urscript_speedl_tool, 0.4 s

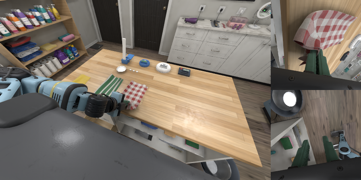R 482 565 -106, 1 100 0, -38 0 -93, 31. L -48 464 292, 48 72 51, 27 -67 69, 3. Base. Head 22 50. Camera 1363, 0 77 64, 100 0 0

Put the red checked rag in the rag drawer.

speedl(in_tool([0.000, 0.000, 0.000, 0.00, 0.00, 0.00]), a=5) # right
rq_move(182) # right
speedl(in_tool([-0.007, 0.092, -0.025, 0.57, 0.00, -0.16]), a=5) # left
rq_move(251) # left
set_base([0.000, 0.000, 0.000])
set_head([0.00, 0.00])
